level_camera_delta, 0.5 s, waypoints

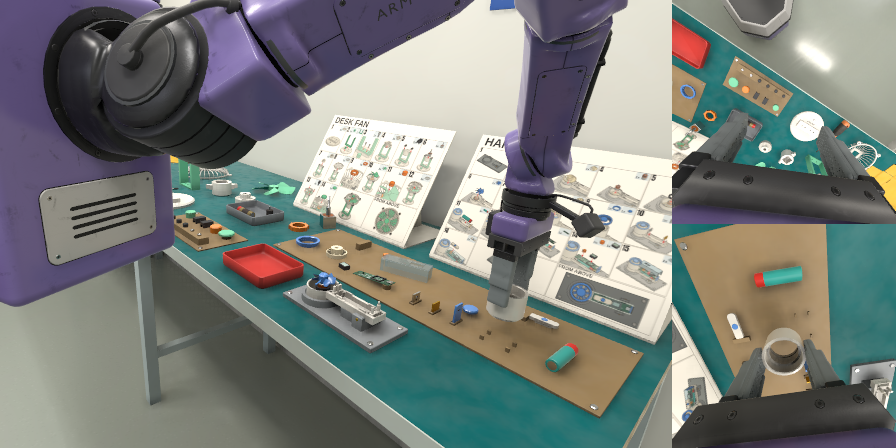R 277 273 570, 0 100 0, -74 0 -68, 53. L -405 12 969, 0 100 0, -91 0 42, 94. Base. Camera 342, 2 31 95, 100 -6 0

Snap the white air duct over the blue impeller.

R316467543499500500489 L499500500500500500500 B500500500
